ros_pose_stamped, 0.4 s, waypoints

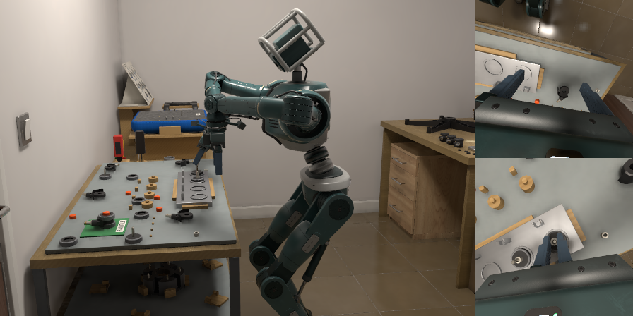R 427 -88 93, 48 -13 -87, -26 -97 0, 14. L 362 310 172, 0 0 -100, 0 100 0, 110. Base. Camera 448 1873 585, -9 -97 -24, -99 10 -2
right_pose: {position: {x: 0.4271, y: -0.0876, z: 0.0926}, orientation: {x: 0.959, y: -0.125, z: 0.252, w: 0.032}}
right_gripper: {position: 0.0135}
left_pose: {position: {x: 0.3624, y: 0.3099, z: 0.1719}, orientation: {x: 0.000, y: 1.000, z: 0.000, w: 0.000}}
left_gripper: {position: 0.1100}
base: {forward: 0.0000, left: 0.0000, turn_left: 0.000}

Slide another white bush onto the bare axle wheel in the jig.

right_pose: {position: {x: 0.4262, y: -0.0874, z: 0.0672}, orientation: {x: 0.959, y: -0.123, z: 0.254, w: 0.031}}
right_gripper: {position: 0.0000}
left_pose: {position: {x: 0.3629, y: 0.3097, z: 0.1723}, orientation: {x: 0.000, y: 1.000, z: 0.000, w: 0.000}}
base: {forward: -0.0006, left: -0.0002, turn_left: 0.000}
